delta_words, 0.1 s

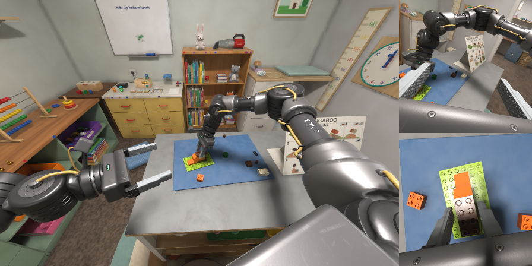R 2 545 494, -29 95 -11, -33 0 94, 40. L -109 279 226, 85 13 51, 52 -7 -85, 110. Base. Camera 1412, 0 64 77, 100 0 0

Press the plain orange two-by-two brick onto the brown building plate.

R right 1 up 20 near 6 cw 1 tipleft 1 L right 0 B500500500
